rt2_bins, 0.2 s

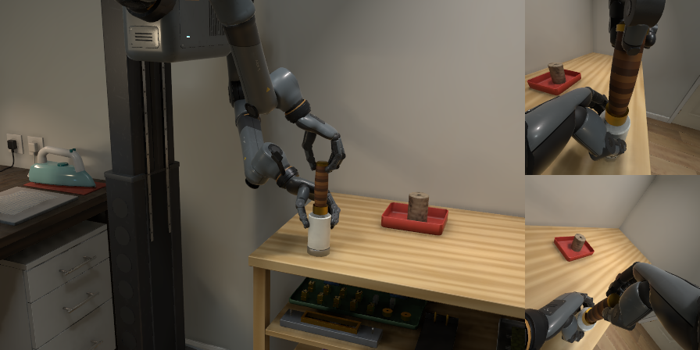R 475 -1 232, -1 2 -100, 88 47 0, 21, tips 16 28 123, 25 63 124, 6 67 124, -14 61 121. L 474 -4 82, 43 -52 -74, -77 -64 0, 48, tips 17 -16 123, 26 -79 125, 6 -81 125, -15 -73 121. Base. Camera 1063 -1261 601, -50 82 -28, 86 52 0

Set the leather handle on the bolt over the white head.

0 129 127 127 128 130 44 241 128 128 128 128 128 128 128 128 128 128 128 128 128 128 128 128 128 128 168 128 128 128 128 128 128 128 128 128 128 128 128 128 128 128
